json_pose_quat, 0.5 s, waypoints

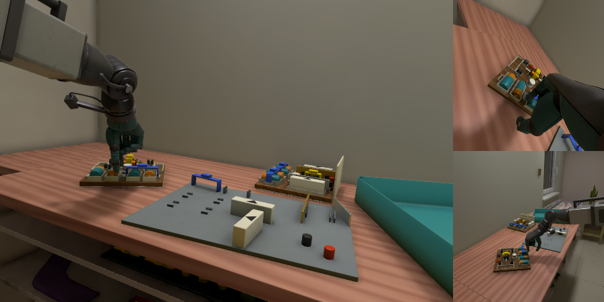R 661 -159 69, 0 0 -100, 97 23 0, 20, tips 15 19 122, 15 73 123, 6 37 86, -9 32 78, -18 32 70. Base. Camera -6 -466 244, 98 7 -18, 8 -99 6
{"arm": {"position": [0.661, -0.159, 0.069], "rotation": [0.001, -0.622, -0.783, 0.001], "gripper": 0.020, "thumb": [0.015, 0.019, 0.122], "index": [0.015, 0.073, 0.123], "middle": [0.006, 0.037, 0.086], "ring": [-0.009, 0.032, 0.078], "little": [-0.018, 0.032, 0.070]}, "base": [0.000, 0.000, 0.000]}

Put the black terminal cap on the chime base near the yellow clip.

{"arm": {"position": [0.599, -0.284, 0.070], "rotation": [0.005, -0.675, -0.738, 0.001], "gripper": 0.003, "thumb": [0.015, 0.033, 0.119], "index": [0.016, 0.059, 0.121], "middle": [0.006, 0.036, 0.085], "ring": [-0.009, 0.031, 0.076], "little": [-0.018, 0.033, 0.071]}, "base": [0.000, 0.001, 0.000]}
